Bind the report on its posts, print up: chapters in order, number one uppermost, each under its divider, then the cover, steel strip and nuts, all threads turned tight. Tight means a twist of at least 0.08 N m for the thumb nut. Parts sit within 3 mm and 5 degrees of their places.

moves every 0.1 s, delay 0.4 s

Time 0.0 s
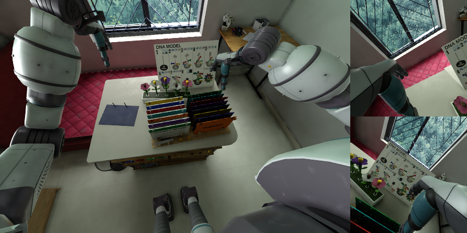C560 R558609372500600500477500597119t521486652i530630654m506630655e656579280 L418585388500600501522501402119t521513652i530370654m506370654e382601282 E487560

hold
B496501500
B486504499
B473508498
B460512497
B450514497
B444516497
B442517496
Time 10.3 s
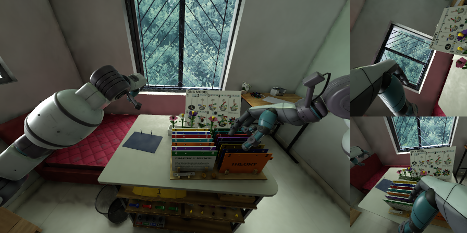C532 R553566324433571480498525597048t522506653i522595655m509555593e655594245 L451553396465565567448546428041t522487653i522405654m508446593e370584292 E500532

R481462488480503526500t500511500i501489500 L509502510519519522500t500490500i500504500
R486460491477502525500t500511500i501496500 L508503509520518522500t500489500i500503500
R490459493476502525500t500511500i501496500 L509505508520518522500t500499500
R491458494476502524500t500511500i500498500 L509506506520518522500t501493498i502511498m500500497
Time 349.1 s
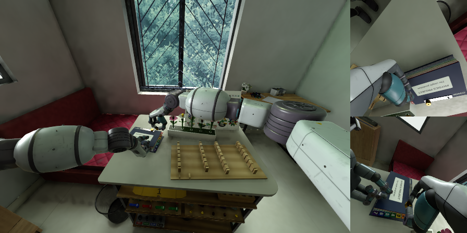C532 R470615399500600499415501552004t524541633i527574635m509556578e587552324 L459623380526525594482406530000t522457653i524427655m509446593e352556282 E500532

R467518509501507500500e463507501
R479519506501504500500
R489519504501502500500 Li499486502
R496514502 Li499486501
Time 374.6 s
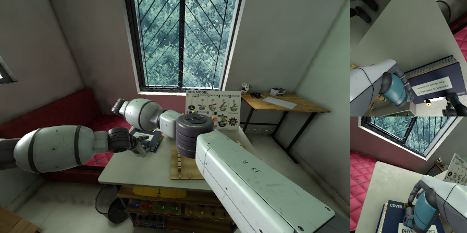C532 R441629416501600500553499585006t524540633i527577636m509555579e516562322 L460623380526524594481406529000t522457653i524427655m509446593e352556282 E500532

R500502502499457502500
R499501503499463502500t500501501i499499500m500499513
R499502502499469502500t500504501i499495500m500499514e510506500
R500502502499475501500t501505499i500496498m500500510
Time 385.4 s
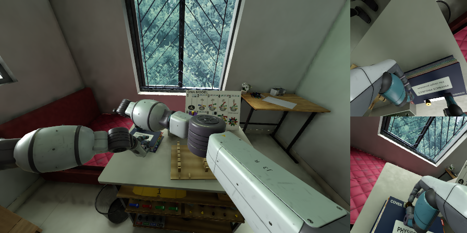C532 R441629416499600500553501585004t523541633i527576635m508554582e520564323 L460623380526524594482406529000t522457653i524427655m509446593e352556282 E500532

R501502504499451500500t500498499i500502499e561501512
R501501503499449500500i500502500e555503508
R500501503499452501500i500501500
R500501503499457502500e531503502
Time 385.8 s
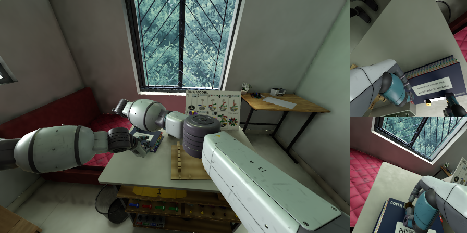C532 R441629416500600500540500592006t523540633i526577635m508554584e522564323 L459623380526524594482406530000t522457653i524428655m509446593e352556282 E500532

R499501502499462502500t502501501i500500501m500500509e520498502
R499500502499469502500t501504501i500496501
R499501502499476502500t501501501i500498501
R500501502500491502500t501504499i501496498m500500501
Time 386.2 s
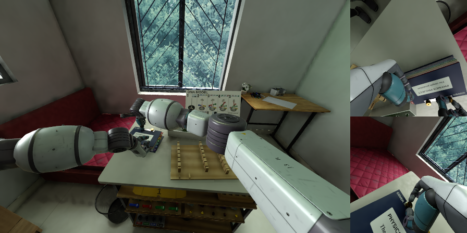C532 R441629417502600500469500595008t523538632i526579635m508554584e543565327 L459623380526525594482406530000t522457653i524428655m509446593e352556282 E500532

R500502501500509501500t501511495i502490494m500500496 Li498482503
R500501501499523500500t502517491i503485491
R500501500500532500500t502517492i503485492m500500496
R500500500500538500500m500500496
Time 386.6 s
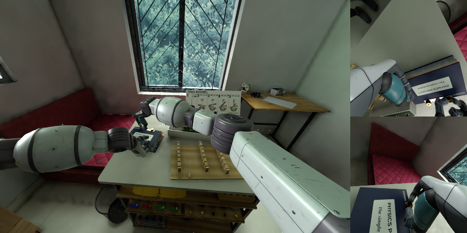C532 R441628417500600500433500574006t524540633i526577636m508554593e548565327 L459623380526524594482406530000t522457653i524428655m509446593e352556282 E500532

R500500500500542500500t502516493m500500496 Li498484502
R500500500500546499500t502514493i502486493m500500496
R499500500500551499500t502513494i501488494m500500496e445495492
R499500500501550498500t502512495i501489495m500500496 Li498484502
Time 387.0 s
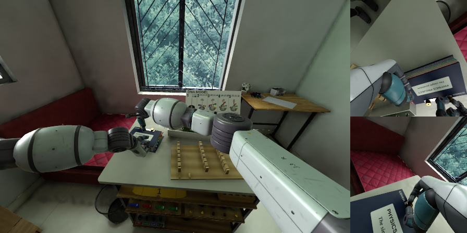C532 R441629417500600500465500594002t524542632i527576634m509554588e547565327 L459623380526524594482406529001t522457653i524426655m509446593e352556282 E500532

R499500500501541498500t502511495i501490495m500500496
R500500500500529498500t502510495i502491495m500501497 Li498484502
R501500501499514498500t502509496i501492496
R501500501500504499500t502508496
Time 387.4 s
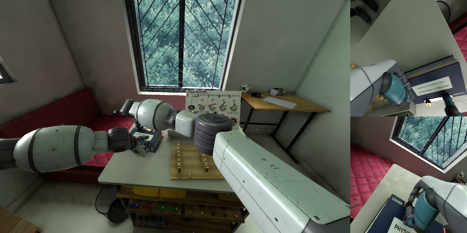C532 R441629416498600500534501594002t524542633i527575635m509554582e532564325 L459623380526524594482406529000t522457653i524426655m509446593e352556282 E500532

Rt502508497
Ri501493497
Rt501505498i501496498
Rt500501500i500499500
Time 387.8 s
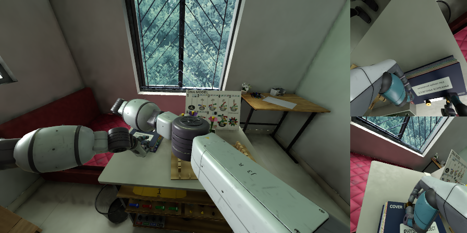C532 R441629416500600500564500577003t524542633i527575635m509555579e513563320 L460623380526524594481406530000t522457653i524427655m509446593e352556282 E500532

R501501502499497500500t500499500i500501500
R501501502499486500500e523498508 Li498483503
R501502503500472500500t500500499i500501499
R501502504500458500500t500499499i500501499
R501502503499449501500t500499499i500502500e564502514 Li498485502
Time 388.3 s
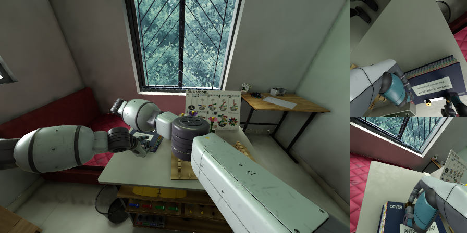C532 R441629416500600501565500576004t524541633i527576635m509555579e512563320 L460623380526524594482406530000t522457653i524427655m509446593e352556282 E500532

R501502503498448501500
R500501503499451502500e544497506
R499501502499457502500 Li498485502
R499500502499463502500t500501501i500499500m500499514
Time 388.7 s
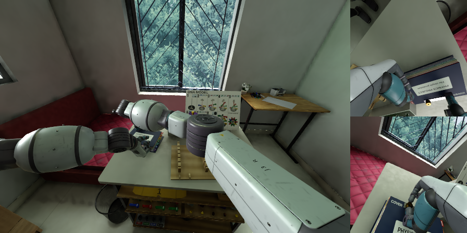C532 R441629416501600501530499595007t524539633i526577635m509555579e528564325 L459623380526524594482406530000t522457653i524426656m509446593e352556282 E500532

R499503501499470502500t500500501i500496500
R499502502499477502500t500505499i500496499m500500509e504505499
R499502501499493501500t501513495i502489495m500500499
R499501500500510501500t502520490i503483490m500500496 Li498485502
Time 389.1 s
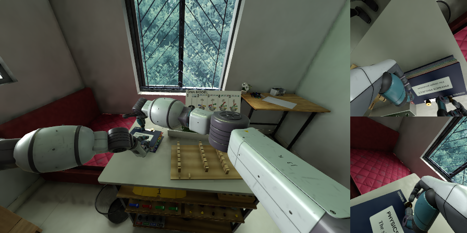C532 R441629417502600501460500592008t524538632i526579635m509555579e546563327 L459623380526524594482406530000t522457653i524427655m509446593e352556282 E500532

R500501500500524501500t503519490i504483490m500500496e499500500
R500500500500532500500t503518491i504482491m500500496
R499500500500538500500t503517492i503483491m500500496
R498501499500543500500t502516492i499484492m500500496
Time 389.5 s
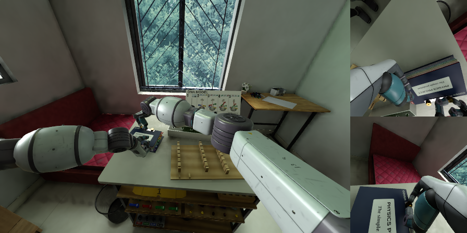C532 R441629417501600500434500575003t524541632i527576635m509554591e548565327 L459623380526525594482406530000t522457653i524427655m509446593e352556282 E500532

R498501499501547499500t503514493i499487493m500500496e459496496 Li498484502
R499500500501551498500t503512494i502489494m500500496
R499500500501550499500t501507497i501494497m500500499
R499500500501541499500t500501500i500499500m500500502e439495486
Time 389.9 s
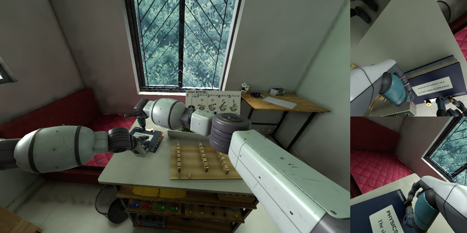C532 R442629417499600499473500596002t523542633i530575635m509554585e545565327 L459623380526524594482406530000t522457653i524428655m509446593e352556282 E500532

R499500500500522498500t500500499i500501500m500500503
R500500502500497498500t501500500i500501500 Li498483502
R501501503500474499500t501499500
R501501504500458500500i500501500
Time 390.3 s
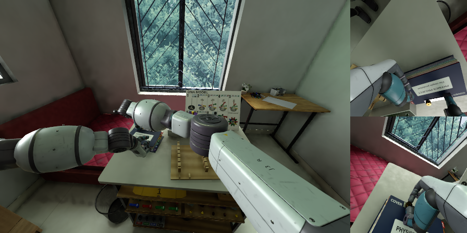C532 R442629416498600500543501590003t524542633i527575635m509554581e525564324 L460623380526524594482406529000t522457653i524428655m509446593e352556282 E500532

R501502504500450500500t500498500i499502500e560501512
R501502503499450501500e553500508 Li498482503
R500501503499453501500t499499499
R500501503499459502500e528504502
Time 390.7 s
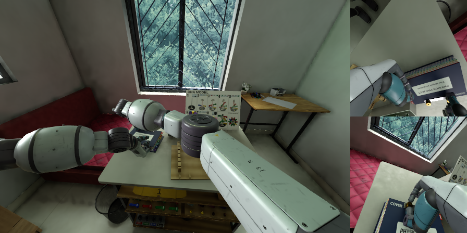C532 R441629416500600500544500590005t524540633i527577635m509554584e523563324 L460623380526524594481406529000t522457653i524428654m509446593e352556282 E500532

R499501502499464502500t500502500i500498500m500500509e518500501
R499500502499470502500t501504501i501495500
R499500502500477502500t501504499i501496498m500500505 Li498482503
R500502502500494501500t502512495i502489494m500500498
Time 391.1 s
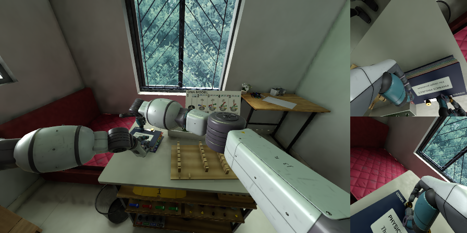C532 R441629417502600500473500596008t524538633i526579635m509554584e544564327 L459623380526524594482406529000t522457653i524427654m509446593e352556282 E500532

R500502501499511501500t502519490i503483490m500500496
R500501500499524500500t502519491i503483491m500500496 Li498483503
R500501500500532500500m500500496
R500501500501538500500m500500496
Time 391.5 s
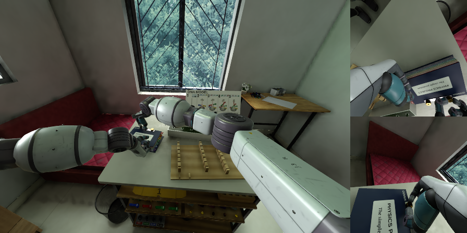C532 R441629417500600501433500575005t524540633i527577635m509554592e548565327 L459623380526524594482406529000t522457653i524427655m509446593e352556282 E500532

R500501500500543499500t503516492i503485492m500500496
R500501500500547499500t503514494i503487494m500500496e458496496 Li498485502
R500501500500551499500t502513494i502488494m500500496
R500500500501549499500t501507497i501493497m500500499
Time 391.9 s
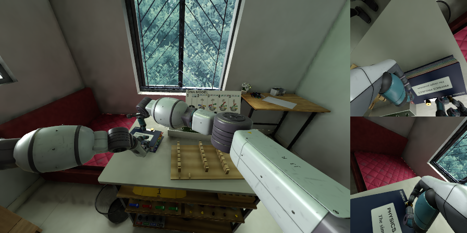C532 R441629417500600500459500591002t524542632i527575634m509554587e547564327 L459623380526524594482406529001t522457653i524426656m509446593e352556282 E500532

R499500500501540498500t500501500i499499500m500500502 Li498485502
R500501500500522498500t500499500i500501500m500500503
R501501501500497498500e501495501 Li499486502
R502501503500474499500t501499499i500501499e537495512
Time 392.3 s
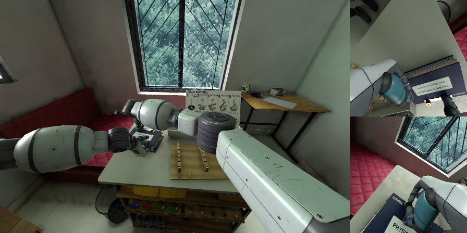C532 R441629416498600499527501596002t524542633i527575635m509554581e531563325 L459623380526524594482406529001t522457653i524426656m509446593e352556282 E500532

R502501504499457500500 Li499486501
R501502503499450500500t500499499i500502499
R501502503499450501500i500501500e554503507 Li498485502
R500502503499453501500
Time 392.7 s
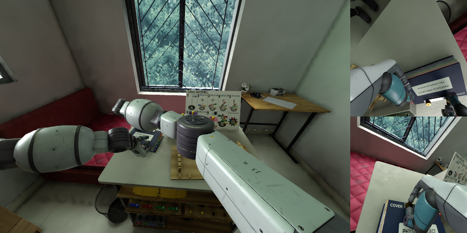C532 R441629416500600500555500583005t523540633i526577635m509554584e518563322 L460623380526524594481406530000t522457653i524426656m509446593e353556282 E500532

R500501503499459501500e528504501 Li498483503
R499502502499464502500t500499501i500500501m500500509e517500501
R499501503499470502500i500496501
R499500503500477502500t500503500i500498499
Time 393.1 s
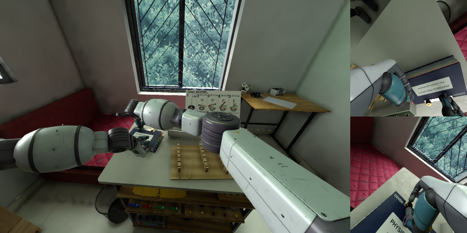C532 R441629416501600500490500600007t524539632i526578634m509554584e540563327 L459623380526525594482406530000t522457653i524429654m509446593e352556282 E500532

R500501501500493501500t502513496i502490495m500501499
R500501501499510501500t502520492i503484491m500499496 Li498483503
R500501500499524501500t503520490i504482490m500500496
R500501500500532500500m500500496
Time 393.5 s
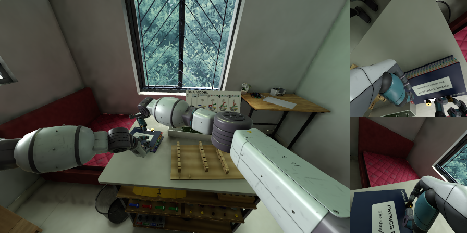C532 R441629417501600500440500580008t524538633i526578635m509554591e548564327 L459623380526524594482406530000t522457653i524428655m509446593e352556282 E500532

R499501500500538499500t503518491m500500496
R498501499500543499500t502517491i497484491m500500496 Li498484502
R498501499501547499500t504515493i496486493m500500496
R498501500501551499500t504513494i497487494m500500496e444497492
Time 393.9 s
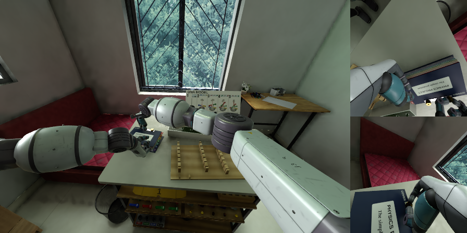C532 R441629417500600500448500585002t524542632i528576634m509554589e548564327 L459623380526524594482406530000t522457653i524427655m509446593e352556282 E500532

R499501500501549499500t503511494i501489494m500500496
R499501500500541498500t503510495i501491495m500501497
R500501500500528498500t502508496i501492496
R500501501500513498500i501493496m500501499 Li498483502
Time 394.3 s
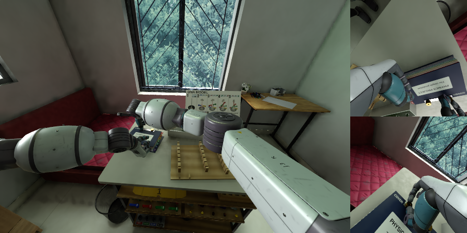C532 R442629416499600499507501600002t523543633i528576635m509554584e537563326 L459623380526524594482406529000t522457653i524427655m509446593e352556282 E500532

Rm500501499
Rt501507497
hold
Rt501504498i501496498
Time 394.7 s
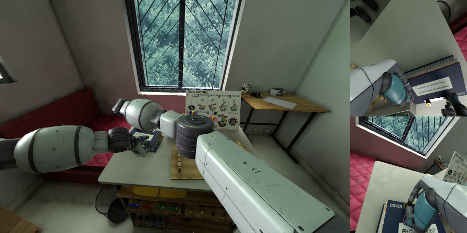C532 R441629416499600500562501578003t525542633i527575635m509555579e515563321 L460623380526524594481406529000t522457653i524427655m509446593e352556282 E500532

R500501501500501500500t500501500i500499500
R500501502500496500500t500499500i500501500 Li498482503
R500501502500484500500e528498510
R501502503500470500500t500499500i500501500
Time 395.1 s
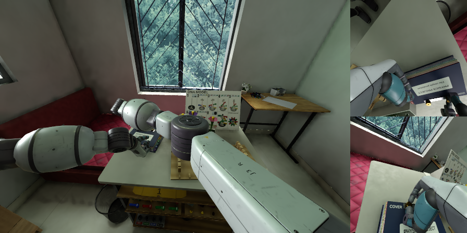C532 R441629416500600500565500576003t525542633i527575635m509556579e512563320 L459623380526524594482406529000t522457653i524428654m509446593e352556282 E500532

R501502504499457501500i500501500 Li498483503
R501503503498449501500t500499500i500502500e562501513
R501502503499448501500t500499499
R501502503499452502500e543498505 Li498484502
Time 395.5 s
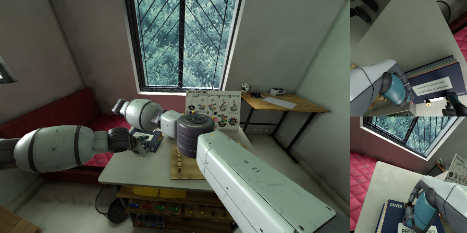C532 R441629416501600501551499586006t525540633i527577635m509556579e517562322 L460623380526524594481406529000t522457653i524426655m509446593e352556282 E500532

R500502502499459502500 Li498485502
R499501502499464502500t499501501i500498500m500498514
R499503502499470502500e508507500
R500502502499478502500t500505499i501495498m500500509
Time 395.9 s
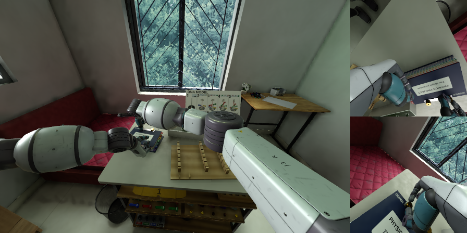C532 R441629417502600500481500598008t525538633i527579635m509556579e540563327 L459623380526524594482406529001t522457653i524426656m509446593e352556282 E500532

R500501501499495501500t501513494i502488494m500501499 Li498485502
R500501501499512501500t502520490i503482490m500500496 Li498485501
R499501500500526500500t502519490i503482490m500500496e497508498
R500501500500534500500t503519491m500500496
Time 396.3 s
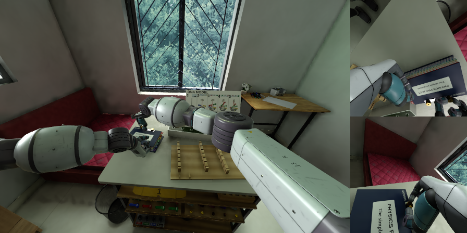C532 R441629417501600501436500577006t524539633i527577635m509554591e548563327 L459623380526524594482406530000t522457653i524427656m509446593e352556282 E500532

R500501500500540500500i504483491m500500496
R499501500501544499500t502517492i503484492m500500496
R499500500501548499500t502516493m500500496 Li498483503
R499501499500552499500t502514494i501486493m500500497 Li498483503
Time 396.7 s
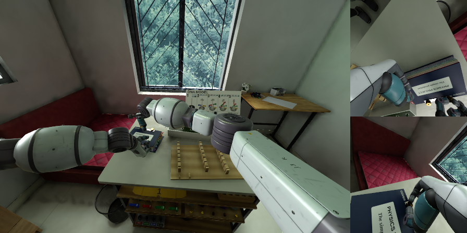C532 R441629417500600500455500589003t524542632i527576634m509554587e548565327 L459623380526524594482406530000t522457653i524429654m509446593e352556282 E500532

R499501500500548498500t501507497i502493497m500500499 Li498482503
R499501500500538498500t500500499i501500500m500500502
R500501500500517498500t501500500i501501500e471494491 Li498483503
R500501501500491498500t501500500i501501500m500500502
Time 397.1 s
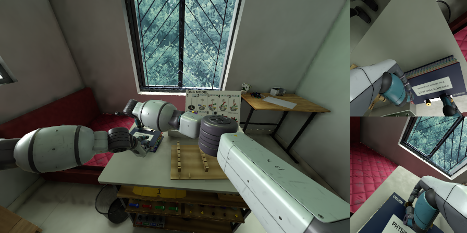C532 R441629416498600500521501598003t524542633i527575635m509555582e536566326 L459623380526524594482406529000t522457653i524428654m509446593e352556282 E500532

R501501503500469499500t501499500i501501500
R502502504500455500500t500499499i500501499e562503514
R501502503499450500500t500498499e559502511
R500502502499450501500 Li498484502
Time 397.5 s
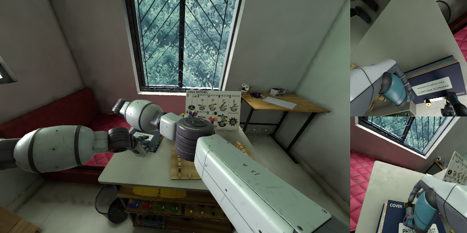C532 R442629416500600500558500582005t523540633i528577635m509554583e516565321 L460623380526524594481406529000t522457653i524426655m509446593e353556282 E500532

R500502502499454502500e539504504
R500502503499459502500m500500502
R500501503499464501500t500502501i498499501m500500509e514498501
R500502502499471501500t500501501i498500500
